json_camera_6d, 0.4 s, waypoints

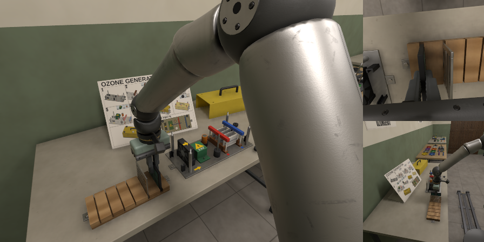R -92 154 600, 2 86 51, -85 28 -45, 7. Base. Camera 511, -1 -86 -51
{"arm": {"position": [-0.092, 0.154, 0.600], "rotation": [0.531, 0.422, -0.735, -0.847, 0.281, -0.451], "gripper": 0.007}, "base": [0.000, 0.000, 0.000]}

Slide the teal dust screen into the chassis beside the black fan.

{"arm": {"position": [-0.092, 0.148, 0.596], "rotation": [0.531, 0.423, -0.734, -0.847, 0.280, -0.451], "gripper": 0.000}, "base": [0.000, 0.000, 0.000]}
